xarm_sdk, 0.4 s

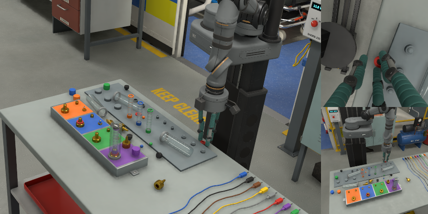R 282 314 20, -1 0 -100, 37 93 -1, 28. Base. Camera 1232 1496 990, -46 -74 -50, -87 48 9
arm.set_servo_cartesian([281.8, 313.9, 20.4, -179.6, -0.3, 158.5])
arm.set_gripper_position(189)
base.move(0.0, 0.0, 0.0)

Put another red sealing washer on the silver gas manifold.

arm.set_servo_cartesian([282.5, 313.8, 31.3, -179.8, -0.1, 159.0])
arm.set_gripper_position(165)
base.move(0.0, 0.1, 0.0)
